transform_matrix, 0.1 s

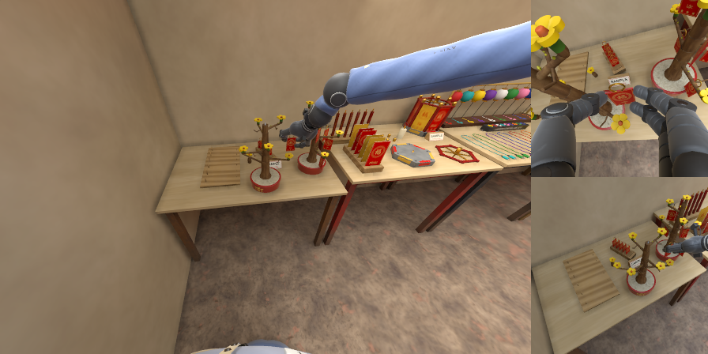R 887 -85 296, 63 25 -73, 6 -96 -27, 39, tips 0 -31 176, 15 31 178, -15 29 177. Base. Head 3 41. Camera 140 -2 719, 75 4 -66, 5 -100 0
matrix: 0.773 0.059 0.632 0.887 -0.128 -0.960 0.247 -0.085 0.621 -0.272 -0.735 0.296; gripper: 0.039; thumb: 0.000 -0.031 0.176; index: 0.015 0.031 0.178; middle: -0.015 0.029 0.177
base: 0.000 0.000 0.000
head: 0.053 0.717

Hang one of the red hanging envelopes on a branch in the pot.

matrix: 0.787 -0.114 0.607 0.837 -0.233 -0.965 0.121 -0.080 0.572 -0.236 -0.786 0.317; gripper: 0.024; thumb: 0.000 -0.029 0.175; index: 0.015 0.028 0.177; middle: -0.015 0.028 0.177
